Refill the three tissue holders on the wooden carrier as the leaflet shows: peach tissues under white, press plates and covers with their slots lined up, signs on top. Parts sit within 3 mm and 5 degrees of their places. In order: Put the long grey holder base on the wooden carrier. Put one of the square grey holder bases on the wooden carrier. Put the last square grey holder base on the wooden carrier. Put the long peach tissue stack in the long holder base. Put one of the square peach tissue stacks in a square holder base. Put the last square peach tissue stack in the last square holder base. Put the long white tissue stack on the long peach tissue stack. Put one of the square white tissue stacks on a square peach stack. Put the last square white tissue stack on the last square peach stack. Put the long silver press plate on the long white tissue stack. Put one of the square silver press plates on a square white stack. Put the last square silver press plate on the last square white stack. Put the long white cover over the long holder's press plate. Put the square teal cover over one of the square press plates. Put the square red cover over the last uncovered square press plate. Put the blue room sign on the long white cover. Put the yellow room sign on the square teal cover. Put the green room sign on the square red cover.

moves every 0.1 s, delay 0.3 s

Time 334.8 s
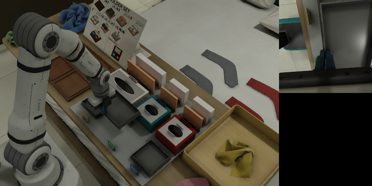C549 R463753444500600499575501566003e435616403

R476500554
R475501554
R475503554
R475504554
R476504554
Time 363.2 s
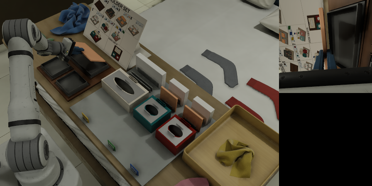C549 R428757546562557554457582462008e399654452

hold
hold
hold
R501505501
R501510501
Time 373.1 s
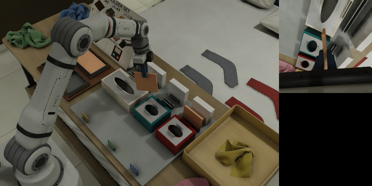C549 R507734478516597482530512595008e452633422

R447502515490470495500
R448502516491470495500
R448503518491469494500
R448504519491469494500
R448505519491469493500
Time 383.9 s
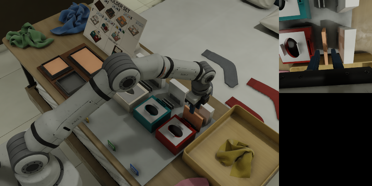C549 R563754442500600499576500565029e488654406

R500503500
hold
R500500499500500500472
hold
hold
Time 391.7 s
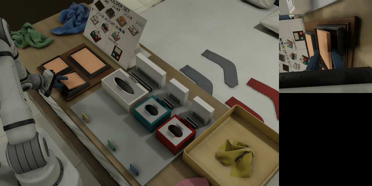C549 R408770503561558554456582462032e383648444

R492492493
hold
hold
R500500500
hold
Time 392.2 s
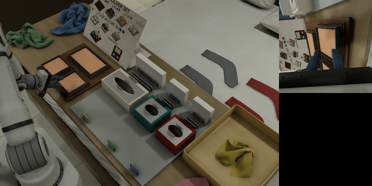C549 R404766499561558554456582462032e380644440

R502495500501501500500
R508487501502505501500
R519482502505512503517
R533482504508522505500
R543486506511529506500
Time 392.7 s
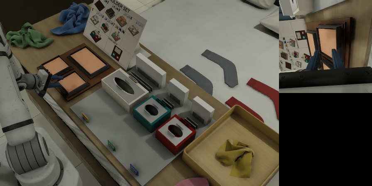C549 R405766499562558554456582463032e380644439

R547489507512532507500
R548491506513533507500
R548491505513533507500
R547492505513533507500
R545492506514533507500
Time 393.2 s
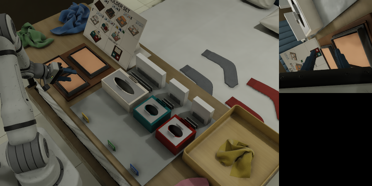C549 R424757502575557533440580500049e389641440

R544492506514533507500
R543492506514533508500
R543492506514533508500
R543493506514533508500
R542493507514532508500
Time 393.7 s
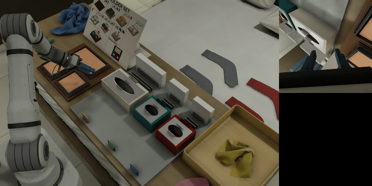C549 R447753504578562502446566552049e403643445

R542493507515532508500
R542493508515532508500
R542493509515532508500
R542493510515531509500
R543493510516530510500
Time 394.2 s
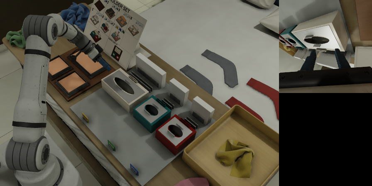C549 R469750507562575478480542589049e420647448

R544492511516530511500
R545492512516530512500
R546492514517530512500
R547492514518529512500
R546491515517528512500
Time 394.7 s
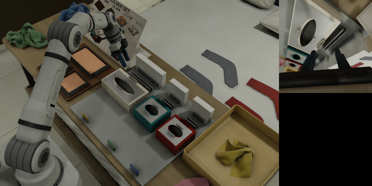C549 R490746512534590474527517595049e439653448

R544492514516527512500
R537498512514522510500
R525506508510515506500
R512508505505508503500
R504505503
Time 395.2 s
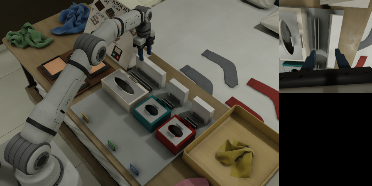C549 R513743518505600492569502573049e459666446

hold
hold
hold
R499510500
R500520500
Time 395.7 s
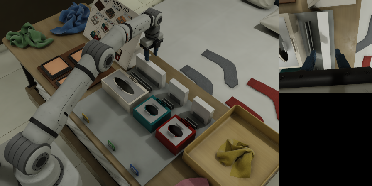C549 R519745520501600499576500565049e465673445

R500528500
R500529500
R500526500
R500519500501500500500
R500511500
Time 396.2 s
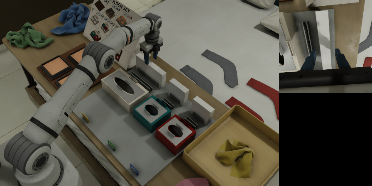C549 R519753520501600499576500566049e465675446

hold
hold
R500499500500500500470
hold
hold
R499500499
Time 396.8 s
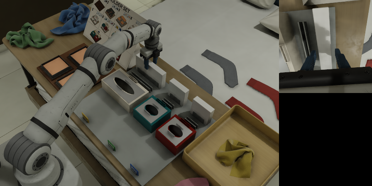C549 R519760520501600499576500566049e466678447

hold
hold
R500500500
hold
R500500500500500500492
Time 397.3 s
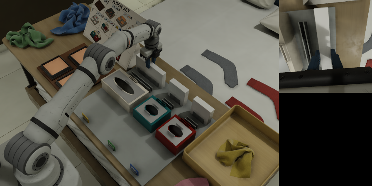C549 R518760520501600499576500566026e466678446

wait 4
R500490500
R500478500
R499461500500499499500
R496451500499497499500
R489446502497491496500
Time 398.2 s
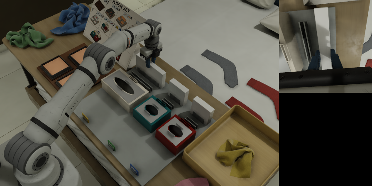C549 R519758520501600499576500566026e466677446

R481449503494484492500
R471460505491477488500
R466472506490472486500
R465485507489469486500
R465492508489469486500
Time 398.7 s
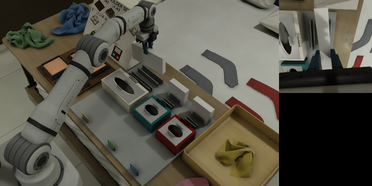C549 R513734521509599495564498577026e460667445

R465497508489469486500
R465499508489469486500
R466500508488469487500
R466502509488469487500
R466503510488469488500
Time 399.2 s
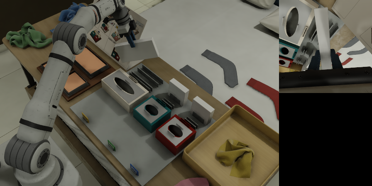C549 R496728525538592488516506599026e443655447

R466503509487469488500
R466503509487469489500
R466505510487469489500
R466506511487469489500
R466506511487469489500
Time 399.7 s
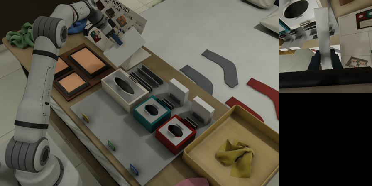C549 R479730530561579496467530589026e428648448

R465508510487469489500
R465508510487469488500
R464509511486469488500
R464510512486469488500
R463512511486470488500
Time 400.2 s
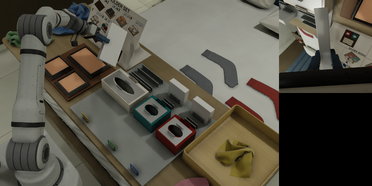C549 R462733536572568516435557551026e416645447

R463513511486470488500
R462516511486470488500
R463521511487470488500
R466530510488473489500
R472536508490477491500
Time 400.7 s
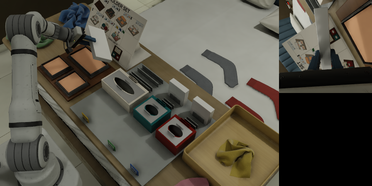C549 R443739543570559539436577497026e407645447

R482533505494486494500
R492525502497493497500
R498513500
hold
hold
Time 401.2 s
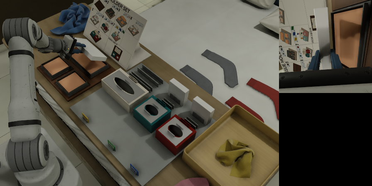C549 R429754547562557554456582463026e401652451

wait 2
R500504500
R501509500
R501512501
R501510501
R500506501
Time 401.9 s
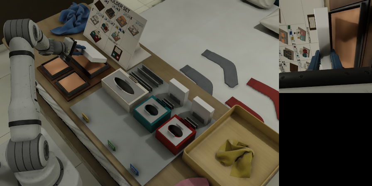C549 R429757547561558554457582462026e400654452

R500503500500500500526
hold
hold
hold
hold
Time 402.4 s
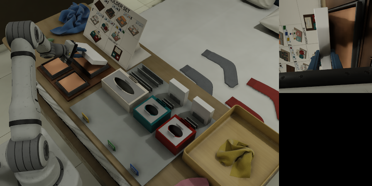C549 R429761547561558554457582462026e400657454

hold
R500500499
R499504498
R497508497
R496510497
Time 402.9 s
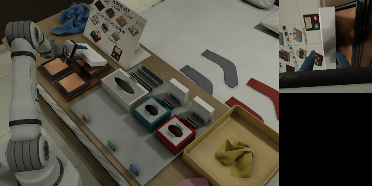C549 R429761547561558554457582462052e400657454

R497510498
R498509498
R498510498
R498509498
R497506497
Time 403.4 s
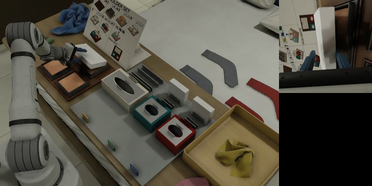C549 R428765546561558554457582462052e399659455

R488494490
R480483482
R481482483
R490489490
R497497497
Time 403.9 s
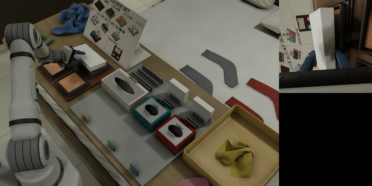C549 R425767543561558554457582462052e398660455

hold
hold
hold
hold
R508503496
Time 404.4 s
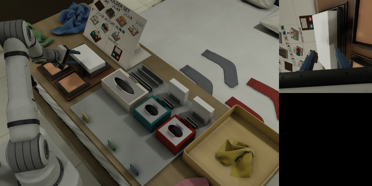C549 R421762539561558554457582462052e395655452

R516506492
R522508489
R521507489
R515505493
R510503498
R506502501
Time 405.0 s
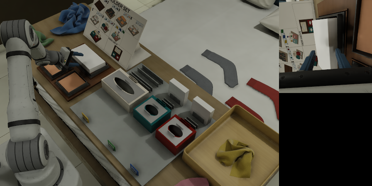C549 R426765537561558554457582462052e398654452

R504501502
R504500503
R504500503
hold
R500499500
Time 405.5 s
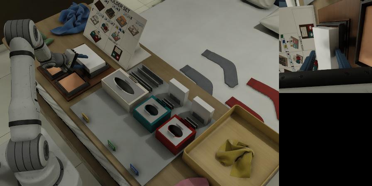C549 R431766535561558554457582462052e401654453

R496496497
R492493493
R491491491
R491492492
R495495496
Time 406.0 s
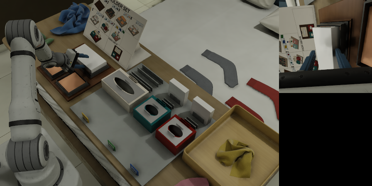C549 R431766536561558554457582462052e401654453

R498498498
hold
hold
hold
R505492498501503501500
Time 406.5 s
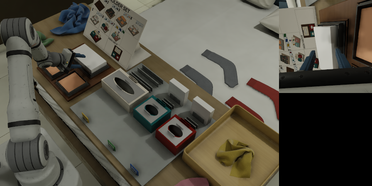C549 R428763533561558554457582462052e399651450

R513484495503508502497
R530482488506517505500
R544486482508526508500
R553491479509531509500
R555492478510533509500
R555494476510534509500
